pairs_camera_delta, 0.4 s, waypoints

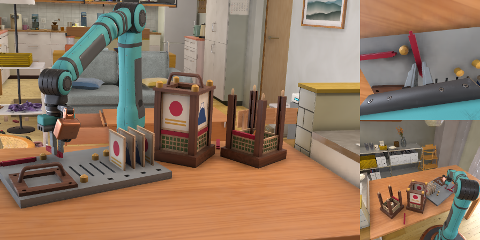R -400 98 1478, -3 97 24, 75 -13 64, 12. Camera 519, 3 -97 -24

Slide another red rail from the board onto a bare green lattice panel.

position x=+33 y=-98 z=-14 rotation rx=-0.1 ry=-0.5 rz=-0.1 grip=-12
